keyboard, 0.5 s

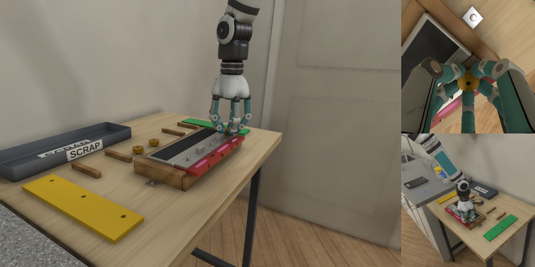R 82 197 630, 0 100 0, 76 0 -66, 24, tips 0 -20 146, 20 -7 146, 11 16 146, -12 17 146, -19 -6 146. Base. Camera 258, 1 32 95, 100 -3 0

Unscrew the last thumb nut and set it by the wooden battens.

> r1 q50 x16 thumb 0 8 -5 index -9 3 -7 middle -5 -8 -7 ring 6 -9 -8 little 9 3 -7
